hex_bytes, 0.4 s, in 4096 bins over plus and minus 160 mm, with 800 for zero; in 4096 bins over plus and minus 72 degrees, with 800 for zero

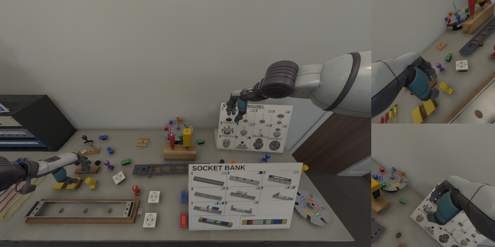R 237 373 473, -2 100 0, -15 -1 99, 35, tips 21 30 153, 34 86 155, 9 86 154. L -492 560 268, 1 100 1, -26 1 -96, 32, tips 21 -32 153, 34 -84 155, 9 -85 154. Base. Head 0 42. Camera 1457, 0 67 74, 100 0 0

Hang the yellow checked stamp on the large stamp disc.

4936EC7E880C7E967DB42800800800800800800800800800800800800800800800BAF800800800800800800800800800800800800800800
